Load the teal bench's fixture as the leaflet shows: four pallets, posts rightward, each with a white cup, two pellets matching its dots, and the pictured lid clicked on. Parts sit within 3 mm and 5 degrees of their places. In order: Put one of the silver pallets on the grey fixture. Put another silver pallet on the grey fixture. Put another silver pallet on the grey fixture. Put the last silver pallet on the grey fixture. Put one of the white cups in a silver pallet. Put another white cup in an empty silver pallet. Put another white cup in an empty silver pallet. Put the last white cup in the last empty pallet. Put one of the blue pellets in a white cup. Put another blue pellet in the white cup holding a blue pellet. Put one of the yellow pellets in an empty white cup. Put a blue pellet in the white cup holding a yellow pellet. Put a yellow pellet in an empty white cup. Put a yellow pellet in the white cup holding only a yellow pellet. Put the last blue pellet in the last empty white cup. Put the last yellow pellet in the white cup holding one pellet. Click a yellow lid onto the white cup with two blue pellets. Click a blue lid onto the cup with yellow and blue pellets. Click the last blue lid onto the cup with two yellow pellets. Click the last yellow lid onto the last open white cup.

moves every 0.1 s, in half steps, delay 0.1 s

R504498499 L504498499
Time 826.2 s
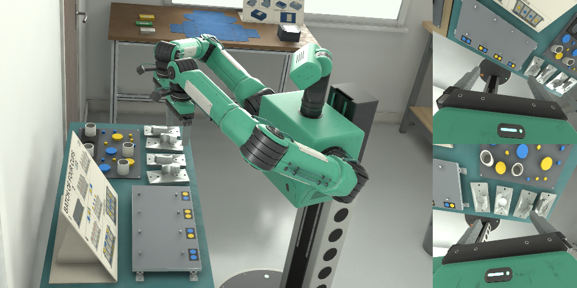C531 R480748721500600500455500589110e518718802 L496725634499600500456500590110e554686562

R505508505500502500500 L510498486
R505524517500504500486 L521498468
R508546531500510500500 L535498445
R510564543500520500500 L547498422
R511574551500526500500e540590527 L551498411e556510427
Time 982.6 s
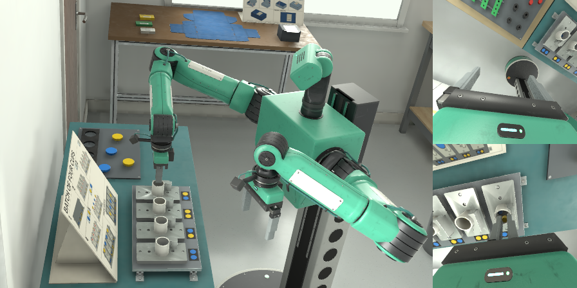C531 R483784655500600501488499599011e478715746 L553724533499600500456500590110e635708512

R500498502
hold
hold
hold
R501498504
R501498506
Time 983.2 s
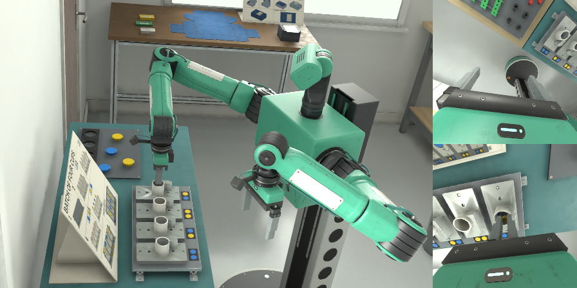C531 R483785656500600500488500599011e478715747 L553724533499600500455500590110e635708512

hold
hold
hold
R500500502498500500513
hold
R502498502500500500500
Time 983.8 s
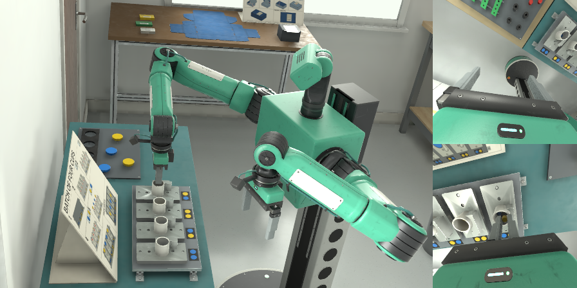C531 R483785656500600500488500599024e479715748 L553724533499600500456500590110e635708512

hold
R499486504
R496464509
R483462531
R463484566
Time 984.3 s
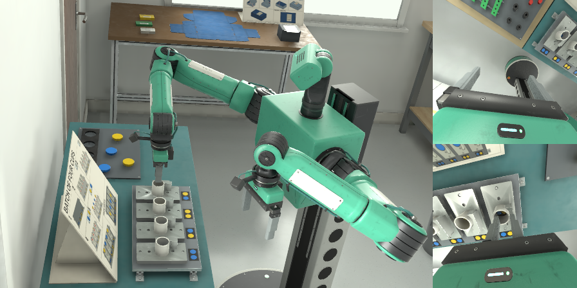C531 R482780657500600500488500599024e480714751 L552724533499600500456500590110e635708512

R449506589500500500536
R446522595e533522579
R446530593
R447528591
R448530593
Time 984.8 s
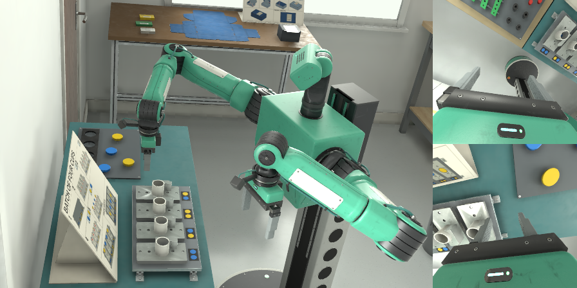C531 R468784681500600500488500599060e489721773 L552724533499600500456500590110e635708512

R448530593
R449532589e533520547
R452536582e530518539
R463542564e518516523
R480544536
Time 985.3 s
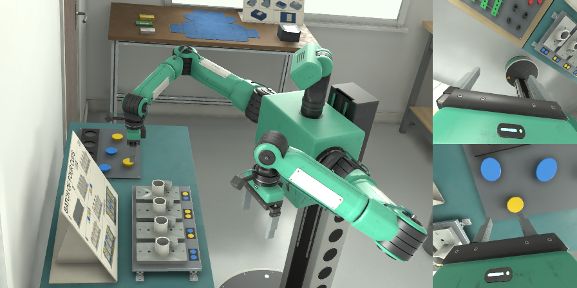C531 R454794705500600500488500599060e498727786 L552724533499600500455500590110e635708512

R493532516
R499514506
hold
hold
hold
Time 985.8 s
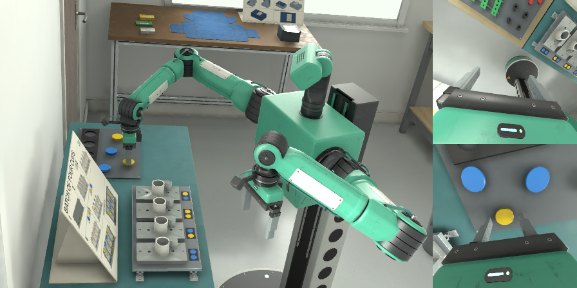C531 R452800709500600500488500599060e499729787 L552724533499600500456500590110e635708512

hold
hold
R504498497
hold
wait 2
R500506500
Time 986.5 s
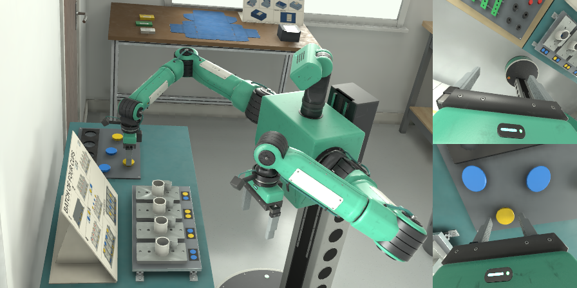C531 R452800708500600500488500599060e499729787 L552724533499600500456500590110e635708512

R500514500
R502516502
R502512502
R502506502
R502502500
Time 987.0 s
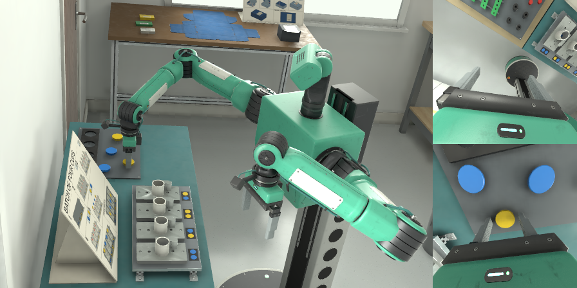C531 R452803708500600500488500599060e498730786 L552724533499600500456500590110e635708512

hold
R502498500500500500460
R502498502500500500460
R502498502500500500460
R502498502500500500490
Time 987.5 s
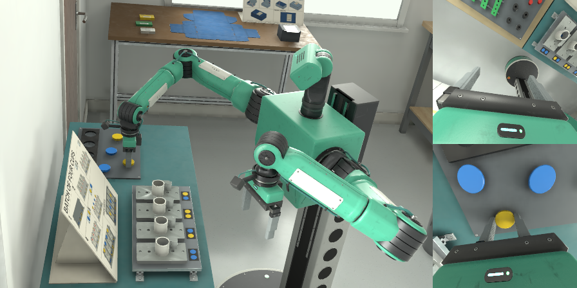C531 R452804708500600500488500599042e498730786 L552724533499600500456500590110e635708512

R502498500500500500490
R500498500500500500490
hold
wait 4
R502474502
R504448497
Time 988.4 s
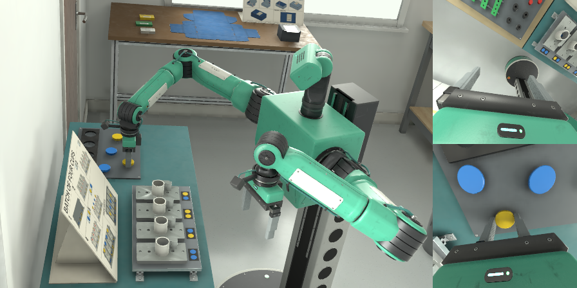C531 R452803708500600500488500599042e498729786 L552724533499600500455500590110e635708512

R510428476
R517422450e479470471
R525442424e465466453
R531464405e454472435
R534478398e452476427
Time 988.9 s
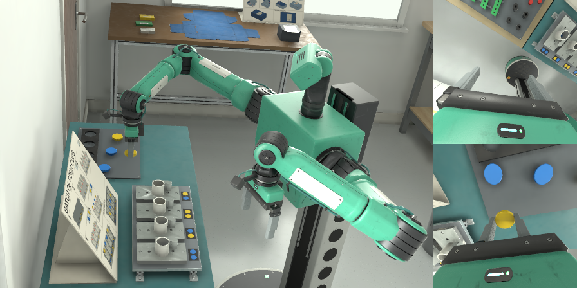C531 R456786695500600500488500599042e492722777 L553724533499600500455500590110e635707512

R534484398e453478421
R534484398e456478416
R534484398e460480412
R534484398e465480409
R534484398e469482406
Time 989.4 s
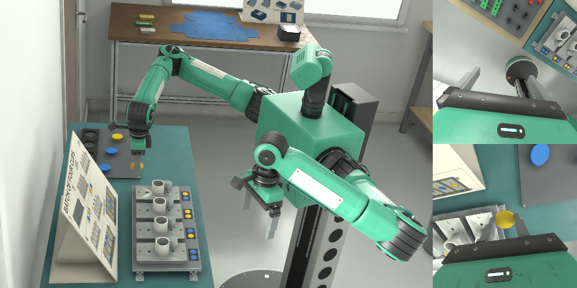C531 R465782666500600501488499599042e481716754 L552724533499600500455500590110e635708512

R534484398e474482401
R534486398
R535484400
R535484400
R533484401e496490399
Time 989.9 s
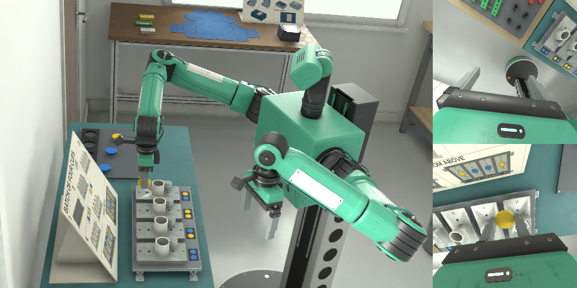C531 R474778637500600501488499599042e475712726 L553724533499600500455500590110e635707512

R533486401e502490398
R534484398e508492397
R534484398e514494396
R533484401
R533486401
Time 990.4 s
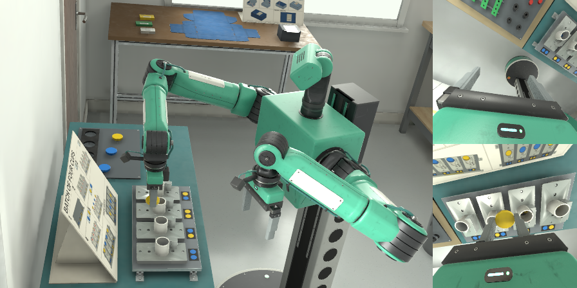C531 R483774608500600501488499599042e478709697 L553724533499600500455500590110e635707512

R533488401
R531492405498500502500
R528512420
R521536439
R512548467
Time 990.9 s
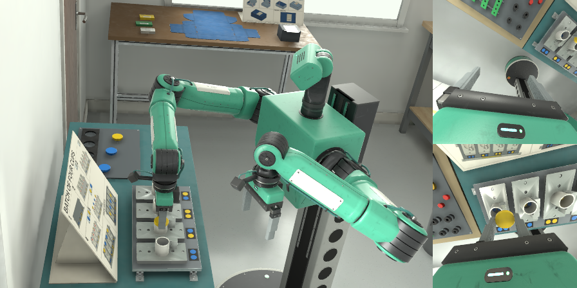C531 R492774582500600501488499599042e487713673 L553724533499600500455500590110e635707512

R503546491e504522487
R499536504
R501524506
R503512504
hold
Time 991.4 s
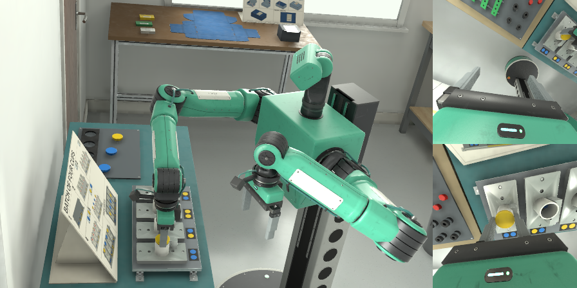C531 R493785579500600500488500599042e487717671 L553724533499600500456500590110e635707512

R500500502
hold
R500502502
R502506502
R502510502
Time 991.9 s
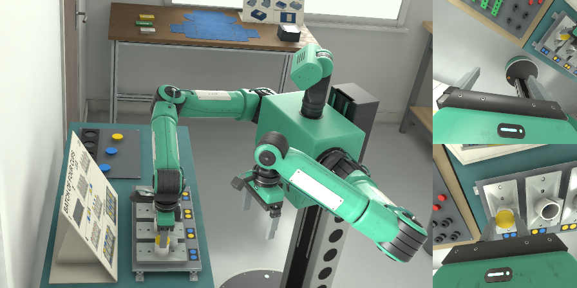C531 R493785579500600500488500599042e487717671 L553724533499600500455500590110e635707512

R502516502
R502520502
R500522502
hold
hold
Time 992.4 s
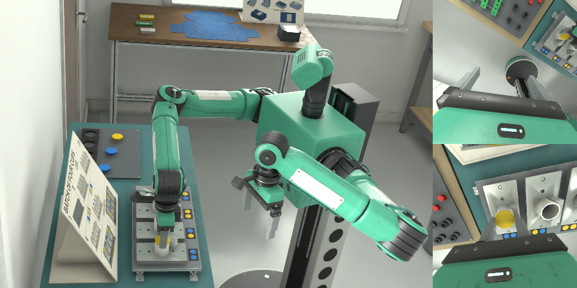C531 R493785579499600500488500599042e487718670 L553724533499600500456500590110e635707512

R502508502
R502498502500500498512
R502496502
R501496504498500500500
hold
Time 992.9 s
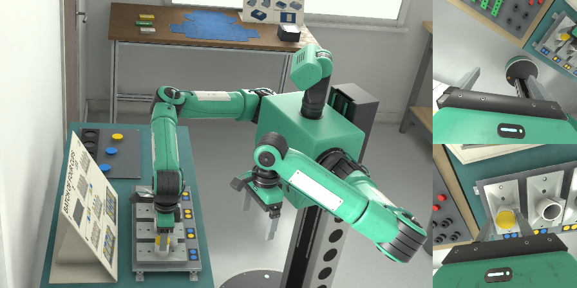C531 R493786579500600500488500599054e487718671 L552725533499600500455500590110e635707512

R501492504
R502474502
R499454506
R488446535
R475450565500500500506
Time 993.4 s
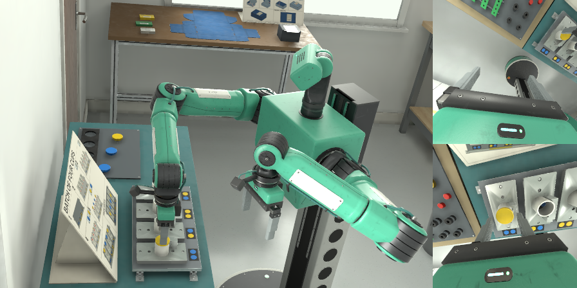C531 R492777582500600500488500599054e486713675 L553725533499600500455500590110e635707512

R466472590
R463496598
R463510600e472498591
R463512600e478498589
R463510600
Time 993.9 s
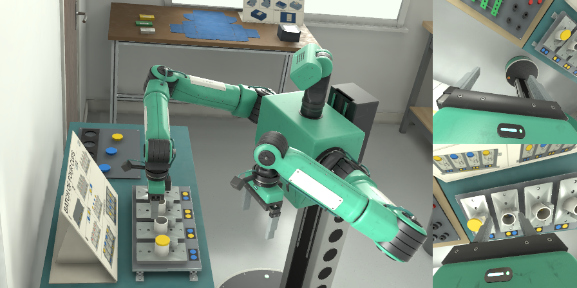C531 R482776608499600499488501599060e477710700 L552724533499600500456500590110e635707512

R462510603
R462510603
R462510603
R463510600e500510591
R463510600e506508588
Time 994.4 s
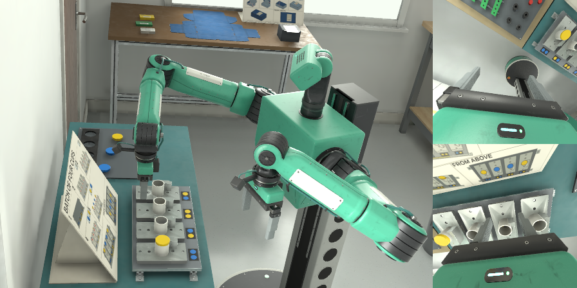C531 R471779635499600499488501599060e475713728 L553724533499600500456500590110e635707512

R461510601e510512590
R461512601e514516587
R463512600e519514582
R461510599
R457510597
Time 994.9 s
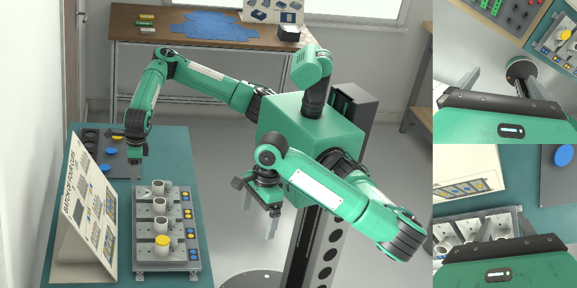C531 R460782663500600499488501599060e480717753 L553724533499600500456500590110e635708512

R450510594
R443512590502500500500
R436512585e520510543
R428512574
R424514563
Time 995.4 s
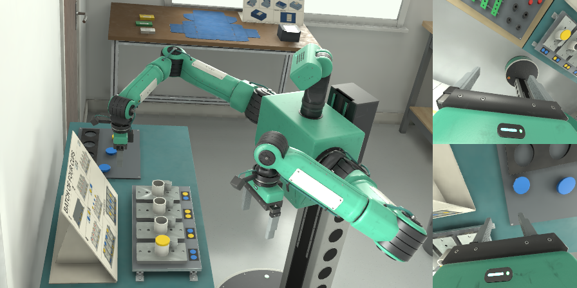C531 R442786687500600500488501599060e486721768 L553724533499600500455500590110e635708512

R434534549
R450552536
R475554519
R495546505
R502526500
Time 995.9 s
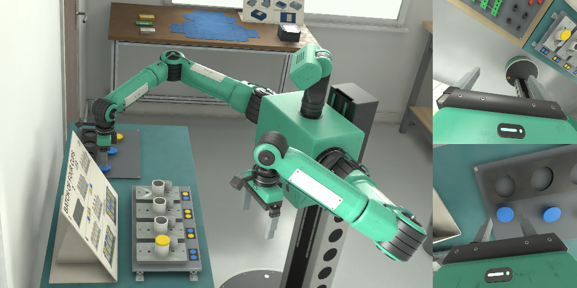C531 R431798695500600500488500599060e485727768 L552724533499600500456500590110e635708512

hold
hold
R502506500
R504514501
R504516501e497500494
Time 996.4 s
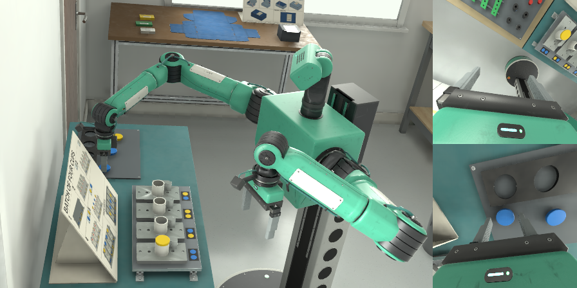C531 R431801695500600500488500599060e485728768 L552724533499600500456500590110e635708512

R502512500
R500506500
hold
hold
R502498502500500500460
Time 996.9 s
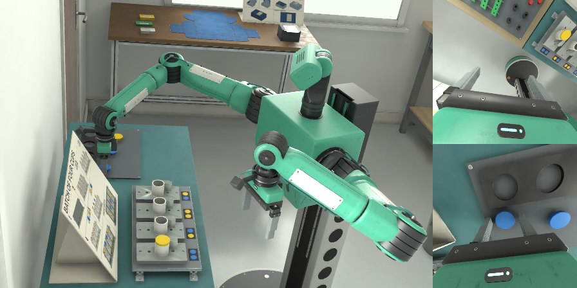C531 R431803695500600500488500599060e485728768 L552724533499600500456500590110e635708512

R502498500500500500460
R502498500500500500460
R502498500500500500490
R502498502500500500490
R502498502500500500490
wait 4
R502474500
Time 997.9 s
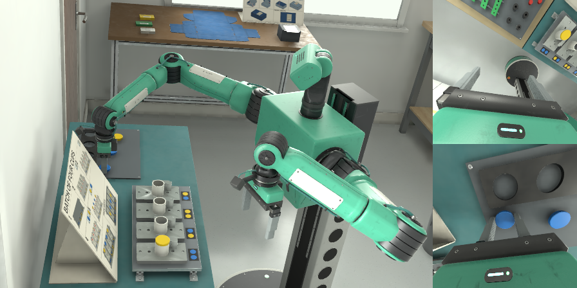C531 R431803695500600500488500599042e485728767 L552724533499600500456500590110e635708512

R508450497
R530436484
R553438468
R571452453
R579470441e492478481
